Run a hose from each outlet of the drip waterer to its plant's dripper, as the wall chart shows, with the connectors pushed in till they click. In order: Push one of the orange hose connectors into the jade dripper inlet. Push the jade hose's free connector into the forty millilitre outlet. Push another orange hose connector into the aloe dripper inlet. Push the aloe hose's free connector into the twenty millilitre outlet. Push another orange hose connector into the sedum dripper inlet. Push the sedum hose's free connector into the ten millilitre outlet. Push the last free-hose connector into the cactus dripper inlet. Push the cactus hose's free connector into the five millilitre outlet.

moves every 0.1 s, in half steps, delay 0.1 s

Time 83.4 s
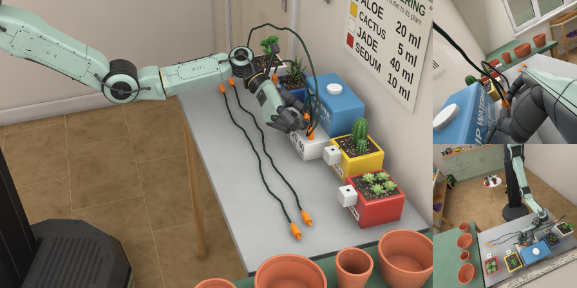C537 R552706538585547477473501404002t521541628i524569631m508554576r486552567e425685568

R506490498503500512500
R503488498504500517500
R502494499504500517500
R502494499503500512500
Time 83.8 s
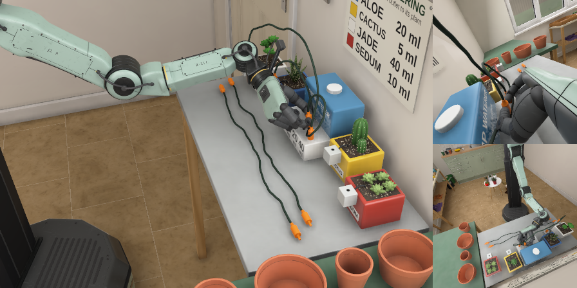C537 R553704538581554477473501404002t522540628i524569631m508554576r486552567e428682568

R500494500503500508500
hold
R501498502501500502500
hold
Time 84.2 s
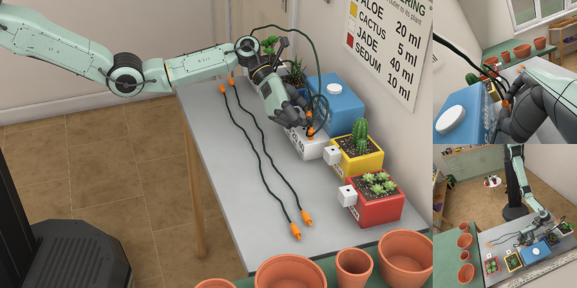C537 R553703538578559478473501404002t522540628i524569631m508554576r486552567e430680568

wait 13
R499500498
R492502498499506503500
R484502501499512506500
R487502502499510506500t504522489i505479487
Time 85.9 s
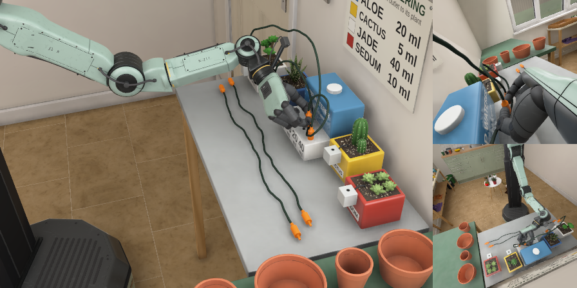C537 R552704538577560477471501404002t522540628i524569631m508554576r486552567e430679568

R493506500
R497508499498502501500
R499510498
R500510500
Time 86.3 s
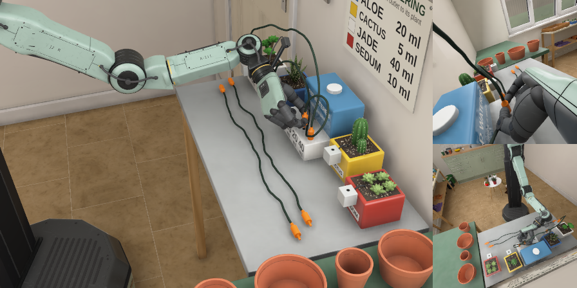C537 R550705538574561473466499406002t522541628i524569631m508554576r486552567e431678569

R500510500
R500508500
R497510499
R497512499
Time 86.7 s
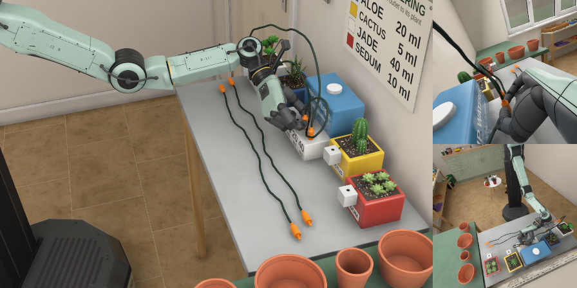C537 R550707538575561473466499406002t522541628i524569631m508554576r486552567e431678569

R498514501
R498514501
R500516500
R498516501
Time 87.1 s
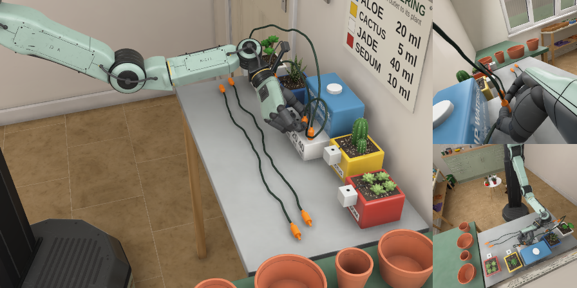C537 R550708538575561473466499406002t523541628i524569631m508554576r486552567e431678569

R498518501
R501520502
R501520502
R499522503
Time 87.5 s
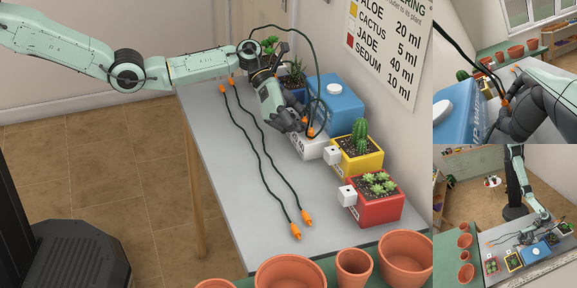C537 R550708538575560472466499406002t523541628i524569631m508554576r486552567e431678569

R499524503
R501526502
R501528502
R501528502
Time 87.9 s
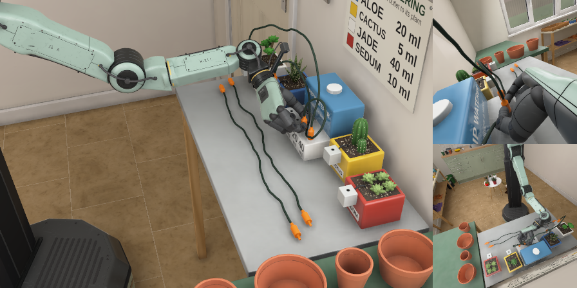C537 R550708538575560472466499406002t524541628i524569631m508554576r486552567e431678569

R501530502
hold
hold
hold
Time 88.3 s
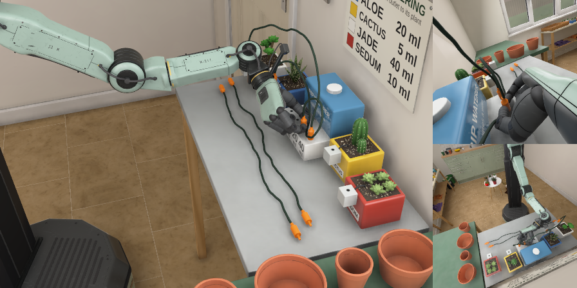C537 R550710538575560473466499406001t525541628i524569631m508554576r486552567e431678569

R498512501501500502500
hold
hold
R500502500t500516493i503484491m500499503r501498503
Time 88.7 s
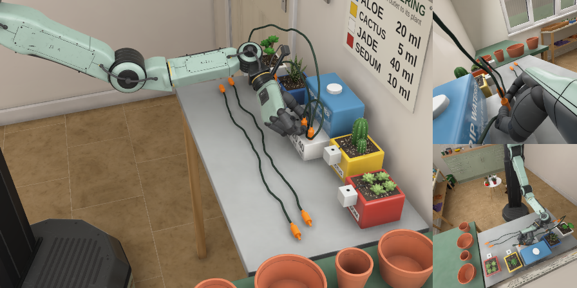C537 R550711538574561473466499406001t525541628i524569631m508554576r486552567e431677569

R500494500t498507498i501494496m500499507r501499506
R499492498t498497500i499505499m499499512r501497509
Rt499492501i496510499m499500511r500499507
Rt499490501i497510499r500499506
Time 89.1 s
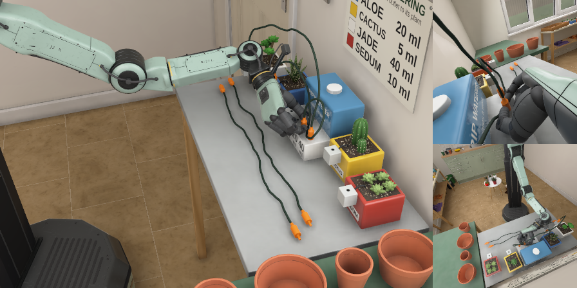C537 R550710538574561473466499406006t522538628i525574630m508552587r487549576e431678569

R500498500r500499504
Rt500498500i499501500r500499502
Rt500501500
hold
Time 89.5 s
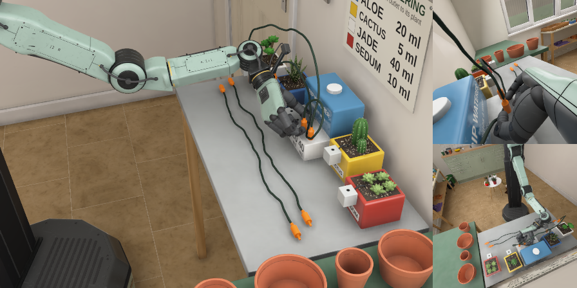C537 R550709538574561473466499406015t522532629i523580631m507553590r487548580e431678569

Rt500501500
hold
hold
R494496502
R485488503t500498500i500502500
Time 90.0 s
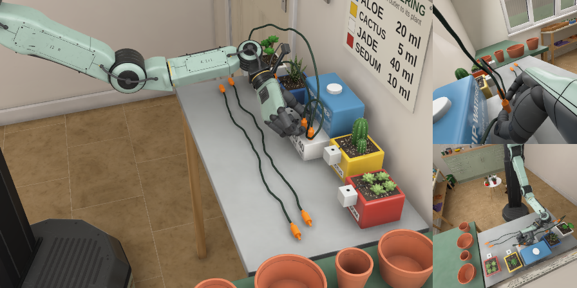C537 R550709538574561473466499406014t522533629i523580631m507553590r487548580e430678569

R471478500498498501500t500494500i499505500
R460470493495494503500t500491502i499508500
R449468481493492507500t499490503i498510503
R444464470492490510500t496490509i498510508
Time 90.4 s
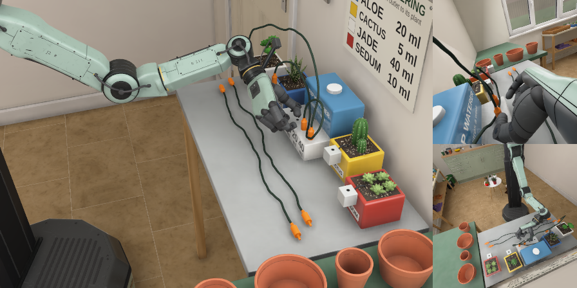C537 R543704537574562474469496405024t522526630i522586631m507553590r487548580e425685568

R444464463491486511500t497490513i498509513
R442464452484482516500t497493512i499507512
R440464442480476521500t498496507i499504507
R451472437476470526500t500499502
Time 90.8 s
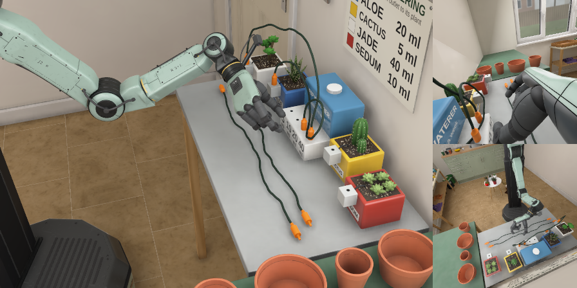C537 R529696528569568477482485403042t518514644i520599646m507553590r487548580e414696563

R469484436473466528500t500499501
R488496438470462530500t502499500
R499504441467460534500
R503506443467458534500t499499500
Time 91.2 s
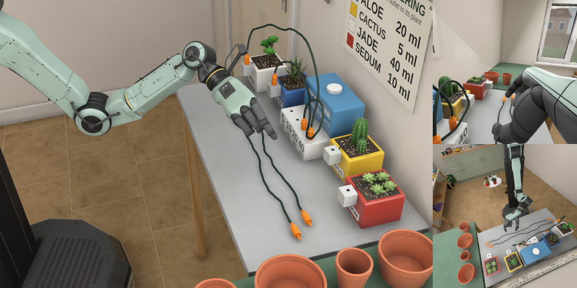C537 R523694515559578479515464408044t519513646i519599647m507553590r487548580e406703555

R504506445469458533500
R505506446469460533500
R506506448469460533500
R505508446471460532500
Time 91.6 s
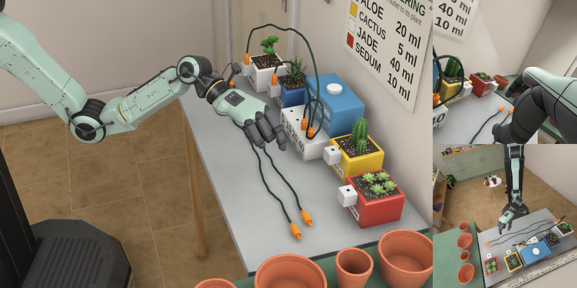C537 R524695502543587475553453429045t517513646i519599647m507553590r487548580e405703547

R507510445471462532500
R506510443471462532500
R506512441471462532500
R505514439472460531500
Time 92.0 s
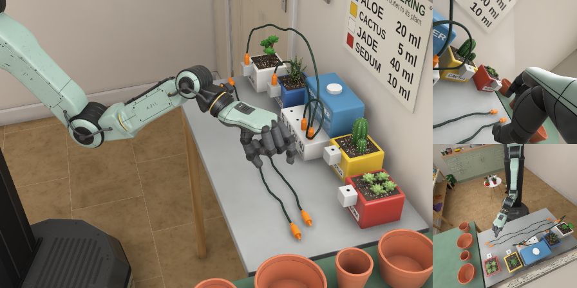C537 R524698489530589465581457460044t517513646i519599647m507553590r487548580e407701539

R504514435471460532500
R503516433470460534500
R506520436472460533500
R506526441472462531500
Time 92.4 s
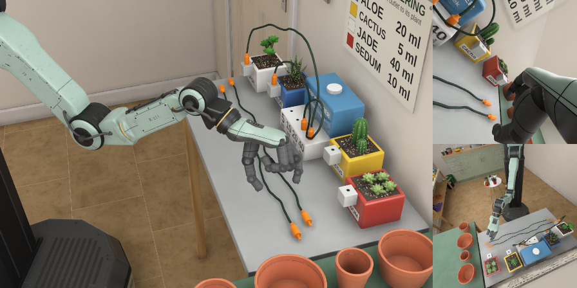C537 R525701474519586453597476495045t517513646i519599647m507553590r487548580e411695530

R504532452474466527500
R504534466478472522500
R504528481486482514500
R502518492493490507500
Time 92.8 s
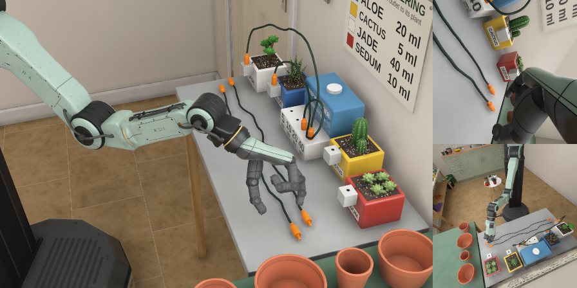C537 R526709464515580442597497522045t517513646i519599647m507553590r487548580e415689523

R499510496498496504500
R499506498499498503500
R500502500498498501500
R500502500
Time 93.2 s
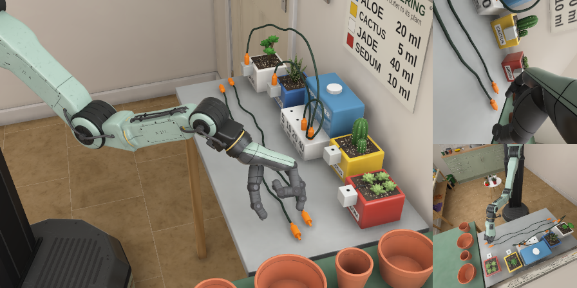C537 R526710463515579441597500525045t517513646i519599647m507553590r487548580e415688522

hold
hold
R503508493
R504520485
R504530478
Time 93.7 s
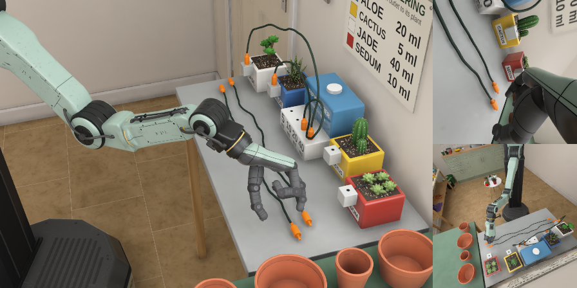C537 R526711463515579440597500525045t517513646i519599647m507553590r487548580e415688522

R504536478
R504534485
R503528493
R501518497
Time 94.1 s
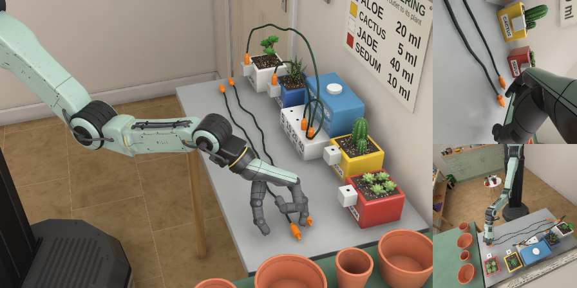C537 R527718458515579441597500525045t517513646i519599647m507553590r487548580e416687520

R497512499
R493506500500504500500
R489502498500510500500
R486502497500514500500
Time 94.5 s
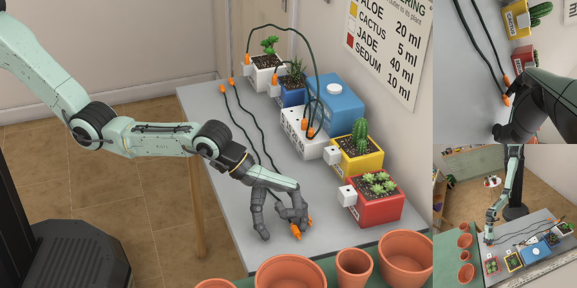C537 R527721458515579440597500524045t517513646i519600647m507553590r487548580e415688520

R486500497500512500500t502500499i500498497
R492498498500508500500t503502497i501498498
R497494499t503508501i501492500m500500498r500500498
R502498499t502517498i502484497m501500496r500500496
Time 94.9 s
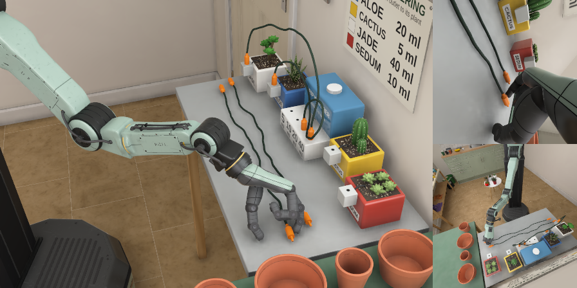C537 R524721457510579440599500515042t519514644i520598645m507553590r487548580e414690522

R503502498t501516498i502484496
R505506497t499494497i499507498m500500502r500500502
R507506496t500491492i499510495
R508508494t501492492i500507492
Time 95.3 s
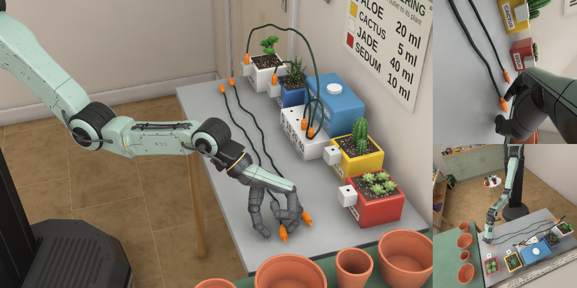C537 R524721457509579439599500515023t520527642i521585642m508553587r487548577e414689522

R508508494t502500491i501499492m500500501
R507506496t502505492i501497493
R505508497t501507494i501496496
R508506497t501505497i501496498
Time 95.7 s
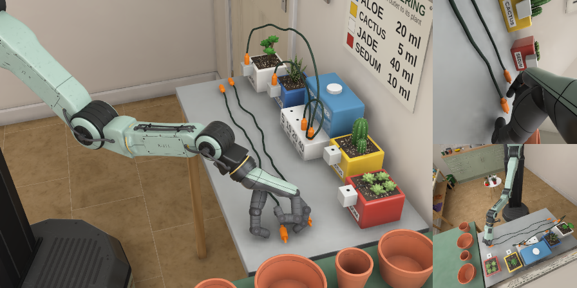C537 R526723456509579439599500515031t522521632i521591633m508553590r487548580e416687521

R510504501t500502499i500496499
R511504502i500495500
R511504502t500502500i501495500
R511506502t500504500i500495500
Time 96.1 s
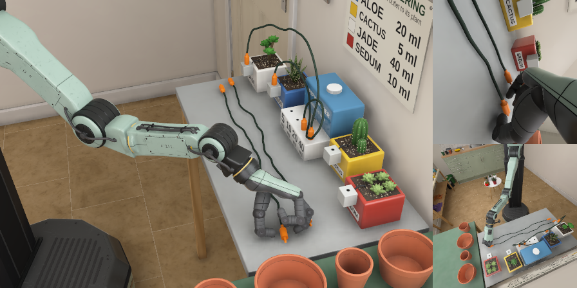C537 R528724455509579439599500515024t522526629i522585630m508553590r487548580e417686520

R508508502t500504500i500496500
R507508503t500504500i500496501
R504508502t501503500i501496501
Rt501503500i501496501
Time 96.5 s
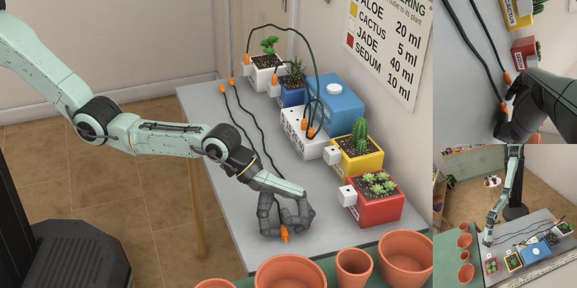C537 R530724455510579439599499515016t522530629i523578630m508553590r487548580e419684520

Rt500503500i500496501
R498510501t500504500i500495500
Rt500504500i501495500
Rt500504500i501495500
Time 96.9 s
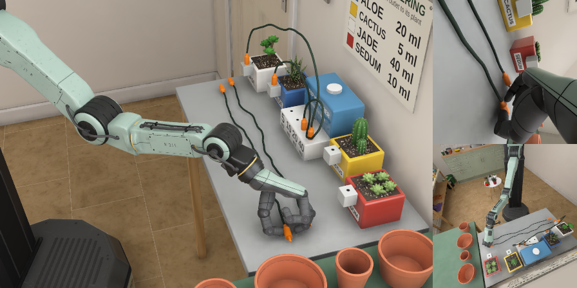C537 R531724456510579439599499515010t522534629i524575631m508553590r487548580e419684520

R497510499t500503500i501495500
Rt500503500i500495500
Rt500503500i500495500
Rt500500499i500498499
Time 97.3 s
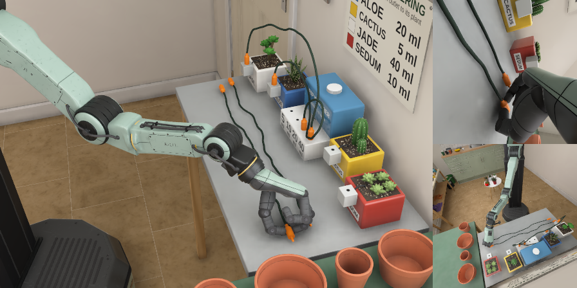C537 R531724456510579439599499515004t522538629i524571631m508553590r487548580e419684520

Rt501505497i501494497m500500497r500500497
R494508499t501510494i502489494m500499496r500500496
R494500499t501511494i502489494
R492488498t501512495i502487494m500500496r500500497
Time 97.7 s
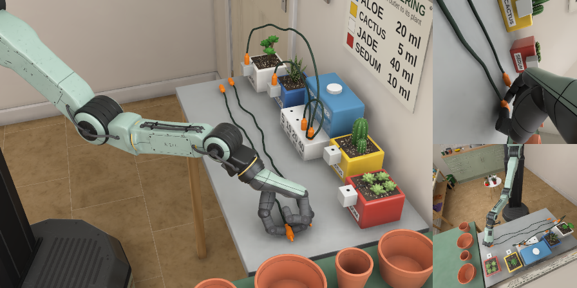C537 R531724456510579439599499515003t522539628i524570630m508553587r487548577e419684520

R491476497t501510496i502489495m500500496r500500497
R492474498t500506498i501493497m500500496r500500497
R494480499t500505498i501494497m500500496r500501497
R497490499m500500496r500501497
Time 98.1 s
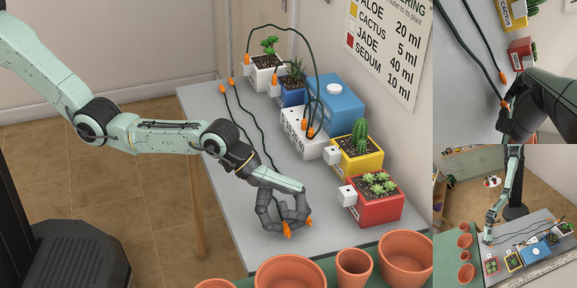C537 R528720455510579439599500515002t522539628i524569631m508552582r487549573e418685520

R500496500t501505498m500500496r500501497
R500498500r500501497
Rm500501498
hold
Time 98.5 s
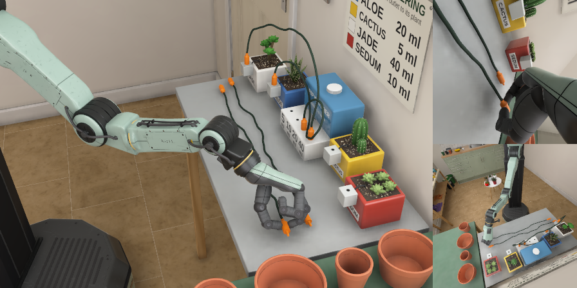C537 R528719455510579439599500515003t522539628i524569630m508552578r487550569e418685520

Rm500502499r499502499
R500498500500502500500t500506498i501493497m500501499
R500490500505506497500t501509496i502491495
R500478500512510492500
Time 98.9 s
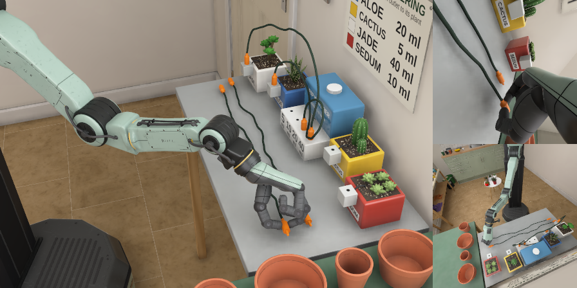C537 R528718455509580440599499513003t522539628i524569631m508554576r486552568e418685520

R502466499520516487500t501510496i502490495
R503454498527524479500
R504450499534530475500
R508452502537532473500t501512495i502489494
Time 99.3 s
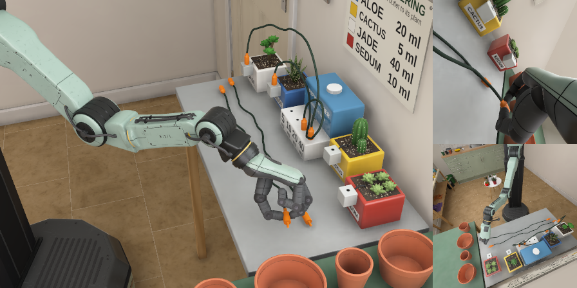C537 R529710456512587453599486498003t522539628i525569631m508554576r486552568e418684519

R508456502537532473500t501514494i502487493
R509458503539534472500t502516493i503485491
R511460505539534472500t503518491i504483489
R511458505537532473500t503520490i504481488
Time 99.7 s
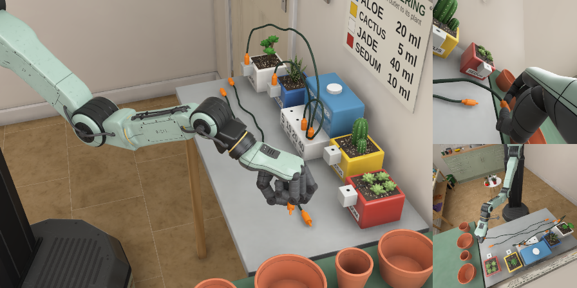C537 R531701457522594476589470466003t522540629i524569631m508554576r486552568e418682517

R511462505537532473500t504522488i505479486
R511464505537534473500
R512472507537534473500
R517480511539534472500
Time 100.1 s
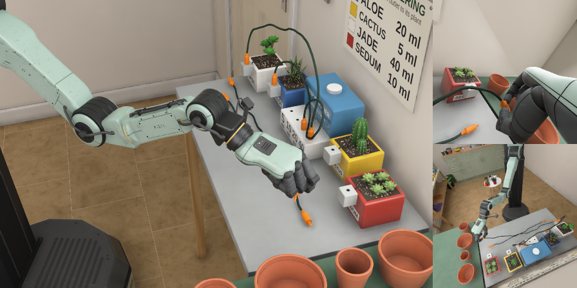C537 R535693459539592495570467436003t522540629i524569631m508554576r486552568e418682516

R522490512539532472500
R526498514537532473500
R527502516537534473500
R527504516536534471500
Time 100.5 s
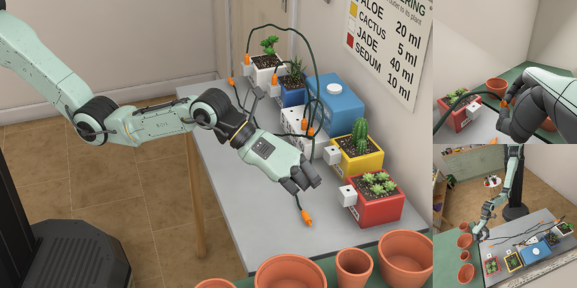C537 R540690463558581509544478413003t522540629i524569631m508554576r486552568e419683518

R527506516534532472500
R529508514532530476500
R527510511525522483500t503520490i504480487
R524512511517514489500t503518491i504482489r500500499
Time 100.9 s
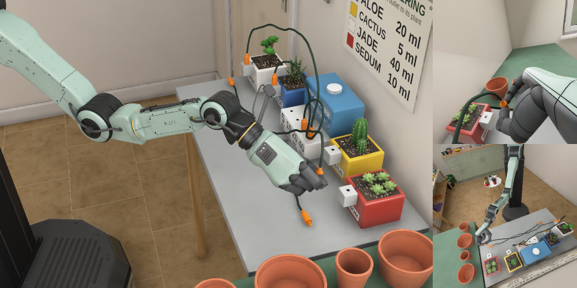C537 R548691466575565512520495402003t522540629i524569631m508554576r486552568e420683522

R516512506509508492500t502514494i503486492m500501498
R508508502t502510496i502489494
R504504502m500500499
R503500501m500499501
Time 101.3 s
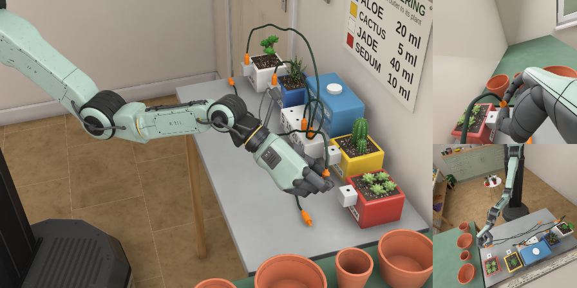C537 R551693467579561512515500401003t522540629i526569631m508555574r486552567e422682523

hold
R500500500
hold
hold
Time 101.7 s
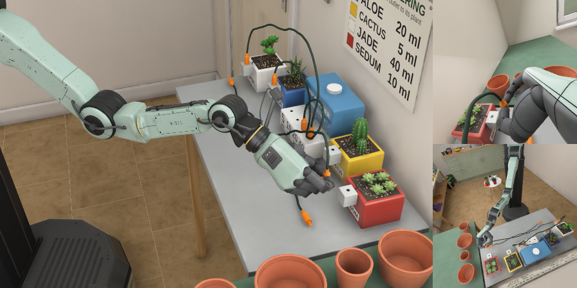C537 R551693467578561512515500401003t522540629i525569631m508554575r486552567e422682523

hold
hold
hold
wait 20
Rt503509496i501489493r500500501
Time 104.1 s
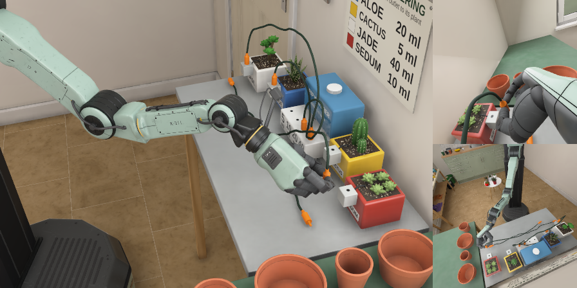C537 R551693467578561512515500401003t522540629i525569631m508554575r486552567e422682523

hold
hold
hold
hold
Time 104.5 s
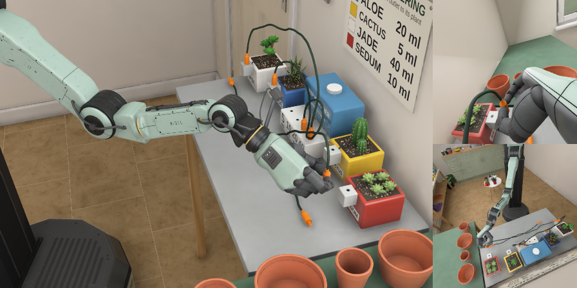C537 R551693467578561512515500401003t524539629i524568631m508554575r486552568e422682523

hold
hold
hold
hold
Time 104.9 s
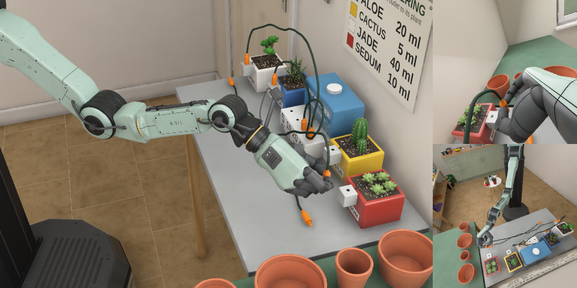C537 R551693467578561512515500401003t524539629i524568630m508554575r486552568e422682523

hold
hold
hold
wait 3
Rt500510496
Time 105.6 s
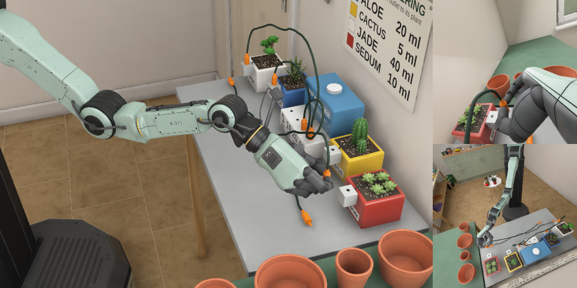C537 R551693467578561512515500401003t524539629i524568630m508554575r486552568e422682523

hold
hold
hold
hold
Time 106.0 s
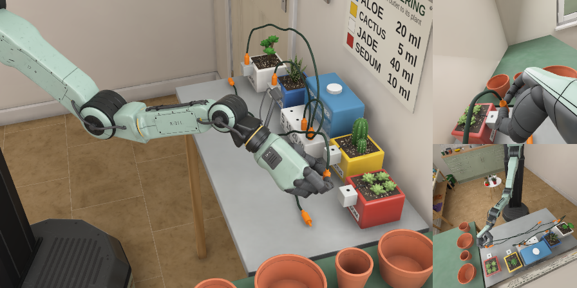C537 R551693467578561512515500401003t524539629i524568630m508554575r486552568e422682523

hold
hold
hold
hold
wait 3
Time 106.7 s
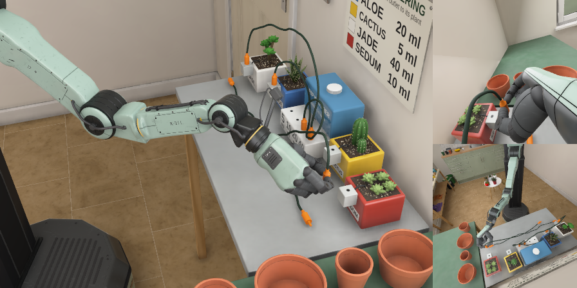C537 R551693467578561512515500401003t524539629i524568630m508554575r486552568e422682523

hold
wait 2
R511500502
R521500503
R525500505
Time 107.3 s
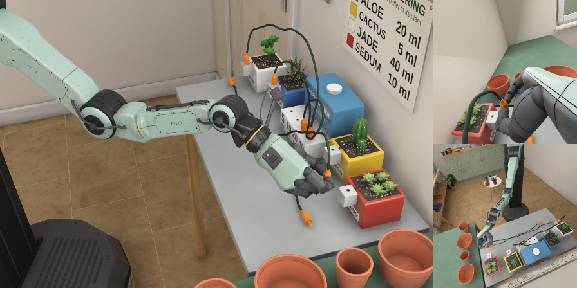C537 R552693467578561512515500401003t524539629i524568630m508554575r486552568e423681523

R525502505
R526502502498502501500t499510495
R526504502
R524508503t500511495i503488493
